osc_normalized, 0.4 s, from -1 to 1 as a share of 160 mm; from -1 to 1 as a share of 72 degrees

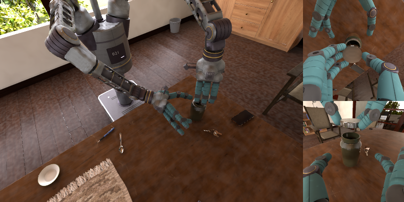R 874 106 86, 73 64 -26, 67 -74 5, 170, tips 0 -101 232, 37 164 207, 0 97 235, -37 164 206. L 919 168 204, 4 0 -100, -62 78 -2, 69, tips 0 46 231, 37 -39 233, 0 -52 235, -37 -31 231. Camera 1240 -370 812, -58 34 -74, 59 81 -8

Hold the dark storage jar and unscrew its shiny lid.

[-0.162, -0.483, 0.045, -0.250, -0.020, 0.139, -0.43, 0.000, 0.051, -0.002, 0.000, 0.000, 0.000, 0.000, -0.091, -0.001, 0.000, 0.000, 0.000, 0.259, 0.188, 0.302, 0.007, -0.181, -0.003, 0.46, 0.000, 0.001, 0.006, 0.000, 0.000, 0.000, 0.000, 0.000, 0.000, 0.000, 0.000, 0.000]
